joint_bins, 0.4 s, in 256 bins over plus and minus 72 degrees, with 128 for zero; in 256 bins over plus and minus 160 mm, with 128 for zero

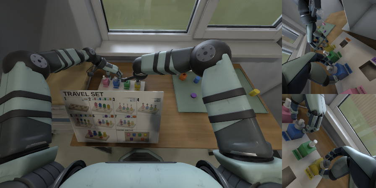R joints 112 -4 51 83 48 11 -5, 573 21 853, 0 0 -100, 100 6 0, 35, tips 12 16 104, 20 63 105, 5 63 105, -8 34 54. L joints 110 20 18 63 -21 -50 -82, 588 164 853, 0 -1 -100, -7 100 -1, 35, tips 13 -15 104, 20 -63 105, 5 -63 105, -8 -33 54. Torso joints 680. Base. Head 0 57. Camera 125 1 1400, 54 0 -84, 0 -100 0

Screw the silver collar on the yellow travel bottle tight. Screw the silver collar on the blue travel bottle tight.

131 140 120 135 95 121 85 110 128 128 128 128 128 128 128 128 128 128 128 128 141 132 127 157 143 166 148 111 128 128 128 128 128 128 128 128 128 128 128 129 128 128 128 128 128 128
